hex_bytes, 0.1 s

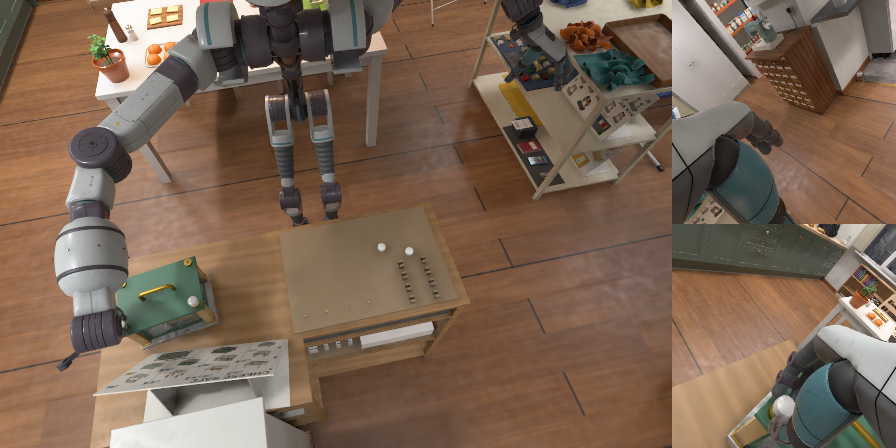R -636 1027 307, 0 100 1, -65 0 76, 21, tips 21 36 153, 34 77 155, 8 79 156. L 573 801 978, 1 100 0, -96 1 27, 119, tips 22 14 152, 30 -130 154, 6 -130 154. Base. Camera 1210, -3 86 52, 100 4 0

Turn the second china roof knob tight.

8017FB7FD7ED80158CCED8037E780080480F7F67FF817804800800800800800800000800800800800800800800800800800800800
